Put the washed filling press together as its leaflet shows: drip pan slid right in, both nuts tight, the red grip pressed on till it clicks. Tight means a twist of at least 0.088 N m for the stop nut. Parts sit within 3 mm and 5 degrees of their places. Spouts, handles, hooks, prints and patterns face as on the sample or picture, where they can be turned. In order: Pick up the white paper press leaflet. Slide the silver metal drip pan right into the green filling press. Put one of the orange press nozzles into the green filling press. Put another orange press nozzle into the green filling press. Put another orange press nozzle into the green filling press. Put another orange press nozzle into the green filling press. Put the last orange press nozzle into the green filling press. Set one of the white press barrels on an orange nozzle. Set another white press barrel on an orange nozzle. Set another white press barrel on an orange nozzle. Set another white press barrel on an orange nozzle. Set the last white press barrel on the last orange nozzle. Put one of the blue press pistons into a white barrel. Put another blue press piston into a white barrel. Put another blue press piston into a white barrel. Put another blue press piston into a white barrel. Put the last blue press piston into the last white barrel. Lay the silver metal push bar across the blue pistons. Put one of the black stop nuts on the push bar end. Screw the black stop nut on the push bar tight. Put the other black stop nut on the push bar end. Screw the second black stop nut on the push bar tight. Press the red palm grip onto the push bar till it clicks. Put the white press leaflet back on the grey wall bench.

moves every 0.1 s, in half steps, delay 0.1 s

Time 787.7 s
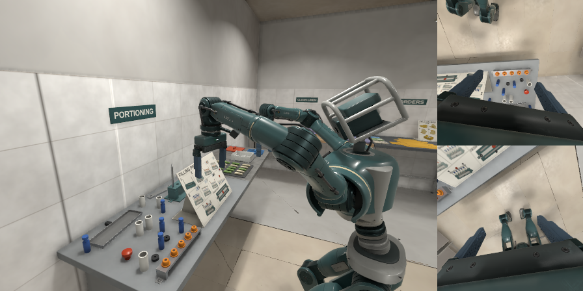C515 R556574500500600500564500577110e622534534 L493565414500600501436500423110e542530361

hold
R500496500 L500496500
R500486500e500486500 L500486500e500486500
R500472500e500470500 L500472500e500470500
R500460500e500460500 L500460500e500460500
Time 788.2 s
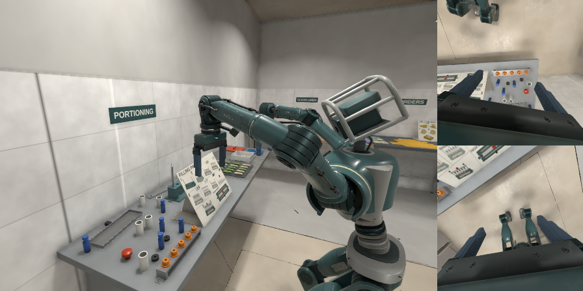C515 R556572500500600500564500577110e622532534 L493563414500600501436500423110e542529361

R500450500e500456498 L500450500e500456502
R500446500e499454496 L500446500e501454504
R500454500e500456498 L500454500e500456502
R500460500e500458500 L500460500e500458500
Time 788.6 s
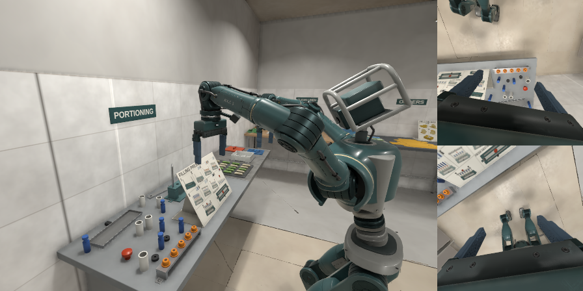C515 R556561500500600500564500577110e622523533 L493552414500600501436500423110e542519362

R500462500e500460500 L500460500e500458500
R500460500e500460500 L500460500e500460500
R500460500e500460500 L500460500e500460500
R500462500e500460502 L500462500e500460498
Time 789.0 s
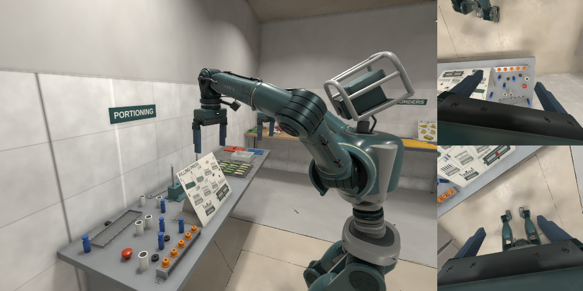C515 R556551500500600500564500577110e622512533 L493542414500600501436500423110e543508362

R500460500e500460502 L500460500e500460498
R500458500e500458500 L500458500e500458500
R500460500e500458500 L500460500e500458500
R500468500e500462502 L500468500e499462496
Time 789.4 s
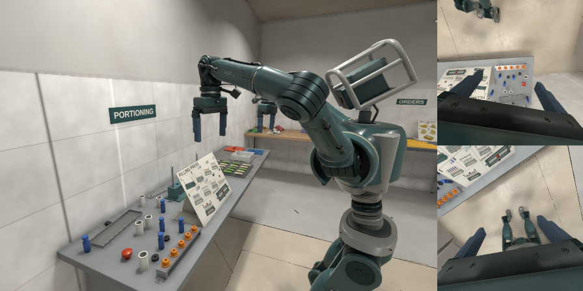C515 R556543500500600500564500577110e622503533 L493533414500600500436500423110e542499362

R500482500e499474504 L500482500e499474494
hold
hold
hold
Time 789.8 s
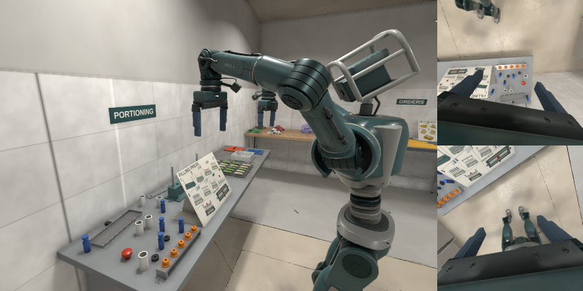C515 R556541500500600500564500577110e622500534 L493531414500600500436500423110e542496361

hold
hold
B502500501
B508499504
B519499508
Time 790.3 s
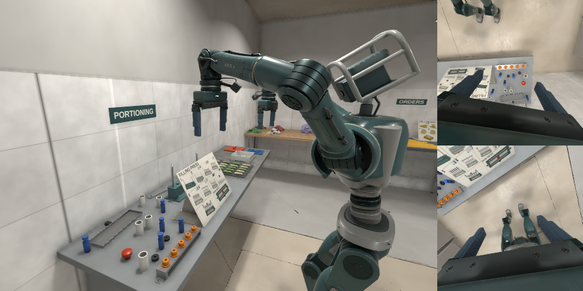C515 R556540500500600500564500577110e622500534 L493531414500600501436500423110e542496361

B530498513
B539498518
B547498522
B555498525
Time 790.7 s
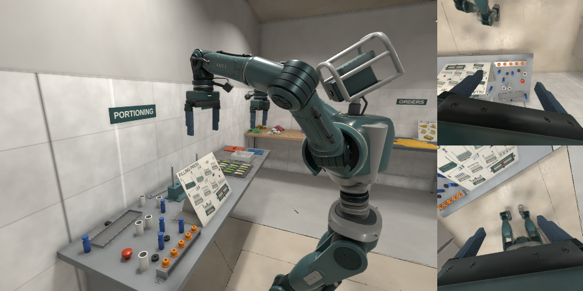C515 R543540506500600500561500580110e604500545 L483531417500600501439500420110e534496368

B561497528
B564497530
B567497531
B568497531
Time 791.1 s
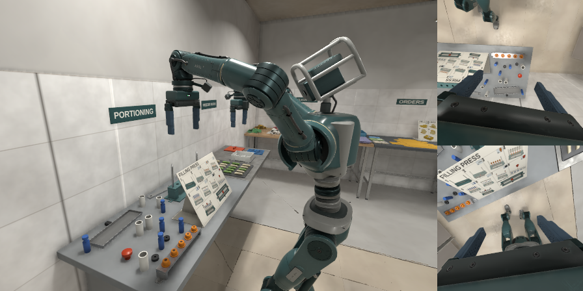C515 R520540514500600500555500584110e582500556 L467531422500600501446500416110e523496375

B567497530
B564498529
B559498527
B553498525
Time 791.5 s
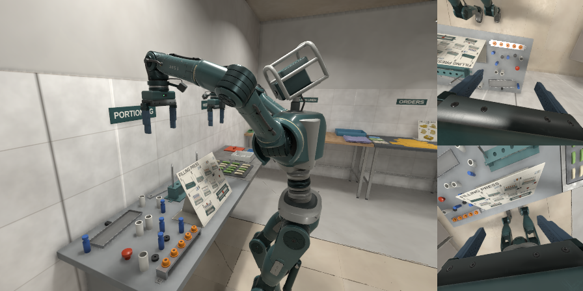C515 R488541523500600500546500589110e541500571 L445531425500600500454500411110e503496385

B547497522
B539498518
B529498513
B519499509
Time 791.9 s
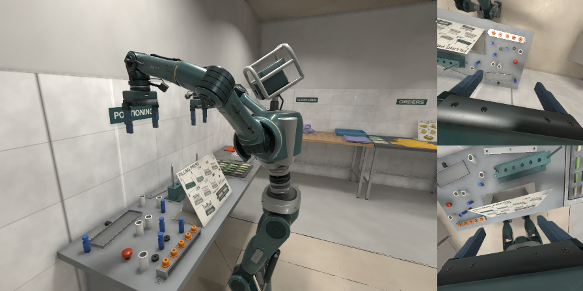C515 R468541526500600500540500592110e521500578 L431531426500600500460500408110e493496389

B508499504
hold
hold
hold
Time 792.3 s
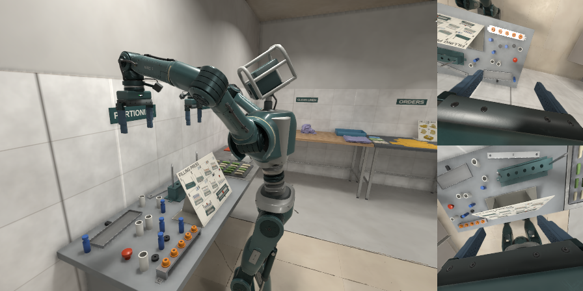C515 R465540527500600500539500592110e518500578 L429531426500600500461500408110e492496390

hold
hold
E498512
E496530
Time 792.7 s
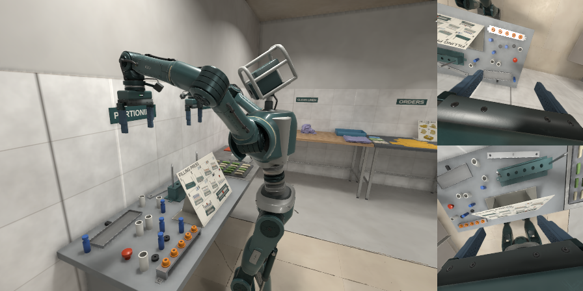C515 R466540527500600500539500592110e518500578 L429531426500600500461500408110e492496390

E494545
E494541
hold
hold
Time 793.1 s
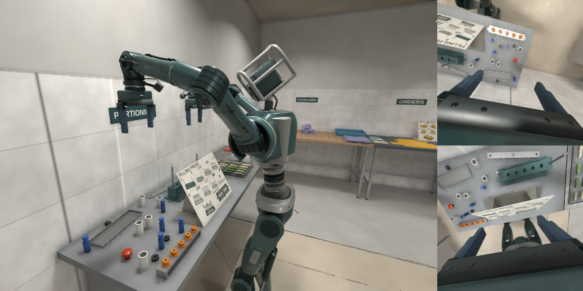C515 R466540527500600500539500592110e518500578 L429531426500600500461500408110e492496390

hold
hold
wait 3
R500502500
R498508498496506498500
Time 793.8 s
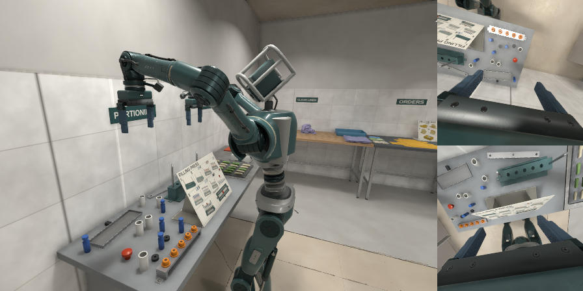C515 R466540527500600500539500592110e518500578 L429531426500600500461500408110e492496390

R496518496490516496500e492522512
R492528496484528494500e485536522
R492540496480538489500e483550528
R490548494476546485500e483562534
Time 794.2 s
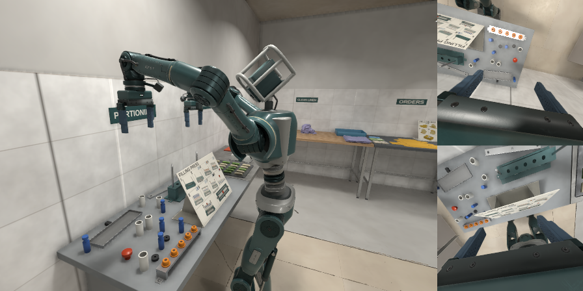C515 R464545526503600491553506585110e516507582 L429531426500600500461500408110e492496390

R490556492473554481500e483574536
R490560492471562475500e489584540
R492566494471568469500e491594538
R492566496471572463500e499598538
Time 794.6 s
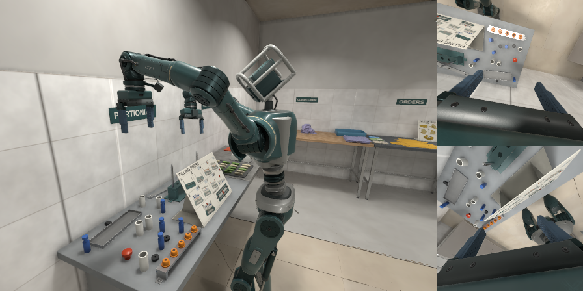C515 R463556524509595471580510559110e513519588 L429531426500600501461500408110e492496390

R494566500473572459500e505600534
R496564502475570455500e513594530
R498562504477568453500e519588527 Le500504500
R500558506481562455500e521578523
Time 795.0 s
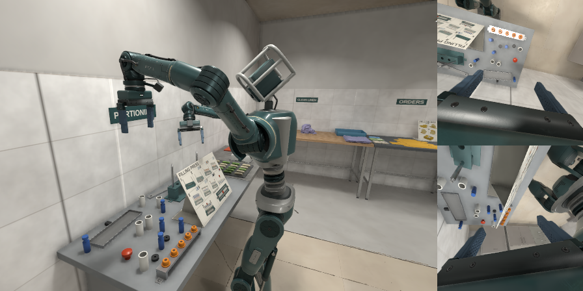C515 R461570524514583446599489509110e514540595 L429531426500600500461500408110e492496390

R502550506485552460500e525570519
R502542506487542464500e520558511
R500534506491534472500e518544509
R500524504495522480500e512530504
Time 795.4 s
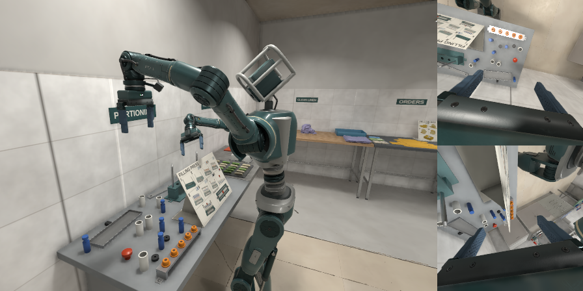C515 R461582525513570430585456472110e520558600 L429531426500600500461500408110e492496390

R502512502498512490500
hold
R500500500500500500500
hold
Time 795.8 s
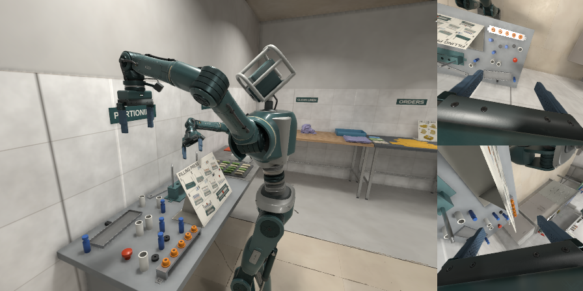C515 R461584526512568428579450465110e521559600 L429531426500600500461500408110e492496390

hold
R502510494500500500460 L500500500500500500460
R506520488500500502460 L500500500500500500460
R510528484500500500460 L500500500500500500460
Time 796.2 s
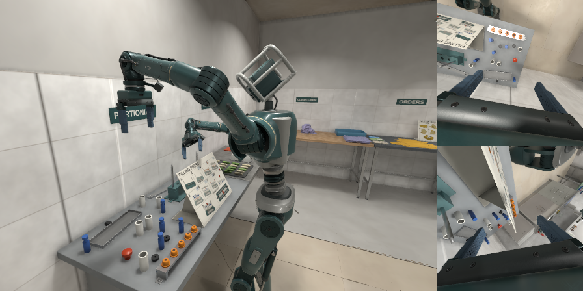C515 R462586525512568428579450466106e521560600 L429531426500600500461500408105e492496390

R510530486500500500460 L500500500500500500460
R512530488500498500460 L500500500500500500460
R514530490500498500460 L500500500500500500460
R514528492500500500460 L500500500500500500467
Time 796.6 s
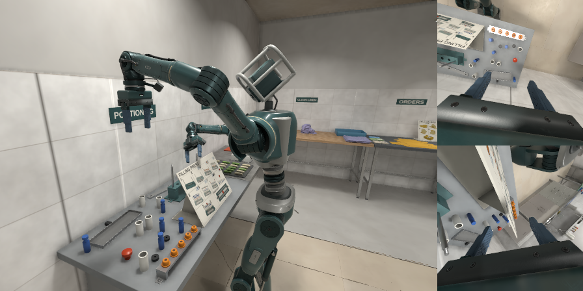C515 R464592522513568428580450467070e522564600 L429531426500600500461500408069e492496390

R514526494500500500461
R512524496
R510520496
R506512496
